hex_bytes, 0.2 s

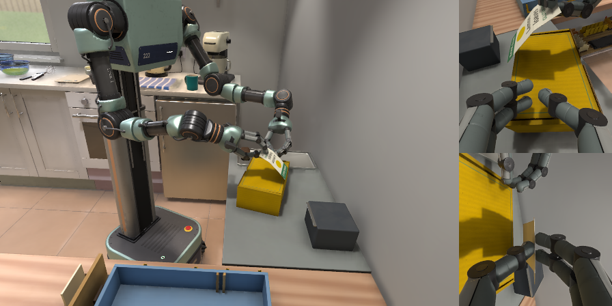R 121 384 765, 92 37 10, 38 -92 -10, 0, tips 0 -9 145, 12 7 146, -12 6 146. L 188 436 866, -18 58 -80, -93 17 33, 6, tips 0 12 145, 12 -11 146, -12 -11 146. Base. Camera 562, 2 46 89, 100 -4 0

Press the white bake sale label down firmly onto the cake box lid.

8F27A27988097D6827FFF80080080080080080080080080083578988E83C80E7E9F6F8007F4800800800800800800800800800800
